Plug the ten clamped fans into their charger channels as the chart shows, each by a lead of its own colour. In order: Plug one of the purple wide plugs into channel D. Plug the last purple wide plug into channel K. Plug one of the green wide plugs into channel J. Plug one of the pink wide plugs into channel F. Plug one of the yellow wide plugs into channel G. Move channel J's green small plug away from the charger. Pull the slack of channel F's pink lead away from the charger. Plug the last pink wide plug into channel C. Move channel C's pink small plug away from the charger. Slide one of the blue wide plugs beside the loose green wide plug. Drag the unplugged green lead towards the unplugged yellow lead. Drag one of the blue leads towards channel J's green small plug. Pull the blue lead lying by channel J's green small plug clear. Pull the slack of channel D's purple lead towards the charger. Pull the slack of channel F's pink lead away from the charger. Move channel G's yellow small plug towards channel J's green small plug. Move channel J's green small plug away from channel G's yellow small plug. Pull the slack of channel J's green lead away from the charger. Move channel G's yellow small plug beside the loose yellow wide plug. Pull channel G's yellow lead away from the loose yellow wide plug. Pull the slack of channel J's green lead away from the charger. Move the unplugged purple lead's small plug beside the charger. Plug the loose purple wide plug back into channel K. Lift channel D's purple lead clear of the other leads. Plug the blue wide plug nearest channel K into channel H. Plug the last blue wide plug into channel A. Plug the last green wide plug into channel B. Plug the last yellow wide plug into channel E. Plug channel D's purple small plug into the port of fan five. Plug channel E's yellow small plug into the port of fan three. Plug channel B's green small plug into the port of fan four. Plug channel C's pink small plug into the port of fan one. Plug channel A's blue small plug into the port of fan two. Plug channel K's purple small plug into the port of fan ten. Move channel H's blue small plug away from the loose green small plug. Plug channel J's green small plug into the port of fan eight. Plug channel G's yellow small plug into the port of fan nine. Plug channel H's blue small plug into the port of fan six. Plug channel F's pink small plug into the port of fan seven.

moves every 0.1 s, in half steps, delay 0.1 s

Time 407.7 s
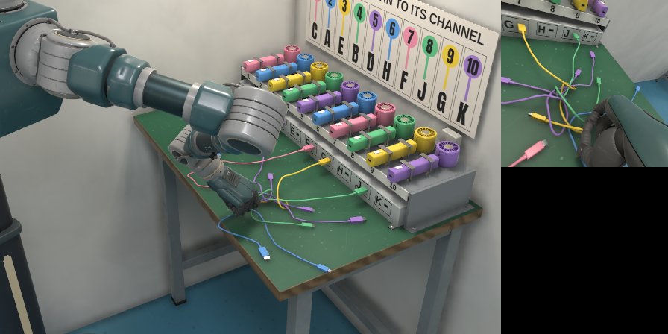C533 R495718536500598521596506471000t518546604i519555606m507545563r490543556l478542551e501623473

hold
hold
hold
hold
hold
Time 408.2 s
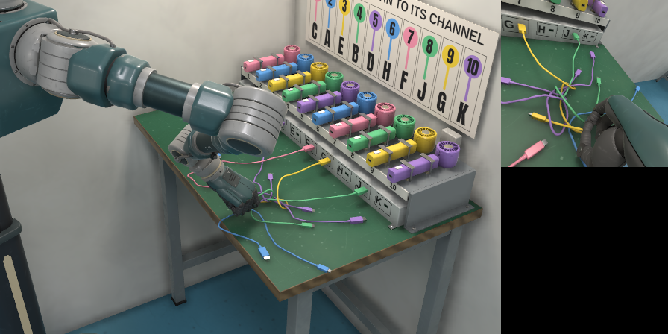C533 R494718536500598521596507471000t518546604i519555606m507545563r490543556l478542551e501623473

hold
R499504502
R497508505
R498510507
R498508507
R499506504
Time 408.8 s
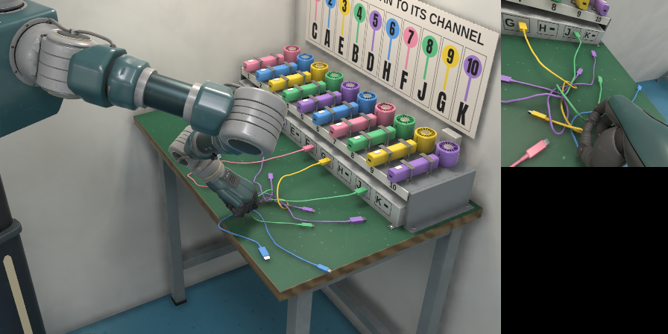C533 R495719536500598521596507471000t518546604i519555606m507545563r490543556l478542551e501623475

hold
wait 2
Rt502513491i503486491r500500501
Rt501502497i501495496m500499505r500499502l501498502
Rt499489502i499507500m500501507r500499505l500499504
Rt499484502i498511501m500499509r500498505l500498505
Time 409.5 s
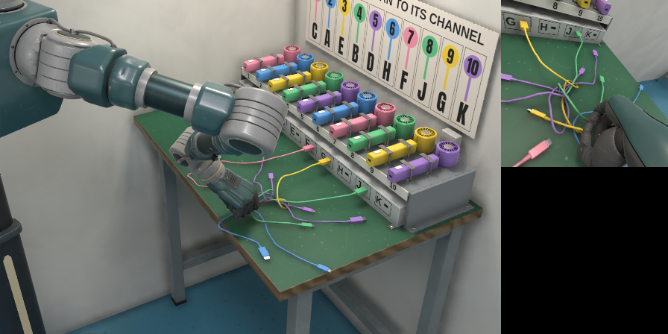C533 R495720537500598521596507471000t518546604i519555606m507545563r490543556l478542551e501624475

Rt499483503i498512502r500499504
Rm500499504l500500502
Rt500497500i500501500r500500502l501500502
Ri500499500r500500502
R496492499500502500500r500500502l501500502
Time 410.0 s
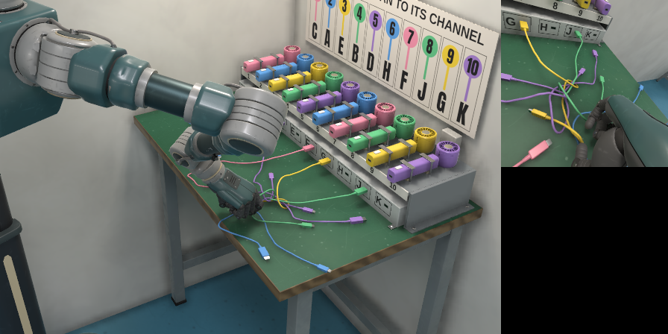C533 R495720537500598521596506471012t517528606i517566608m507543574r490541563l478539557e501624475

R496480499r500500502l500500502
R496468507500504500500
R500464521500508500500r500499501e505486511
R505470536500510500500r500499501e509490531
R512480547500510500500
